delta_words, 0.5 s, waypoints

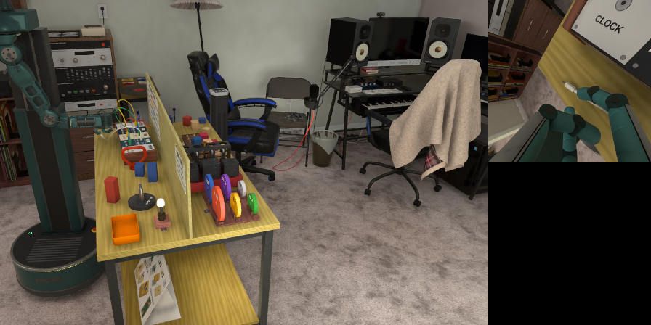R -801 915 2203, -28 77 58, 34 64 -69, 32, tips 0 30 106, 19 11 153, -19 11 152. Base. Camera 1792, 1 45 89, 100 -3 0

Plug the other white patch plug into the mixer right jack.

R left 16 down 35 away 27 ccw 2 close 1t500500500i500500500m499500499
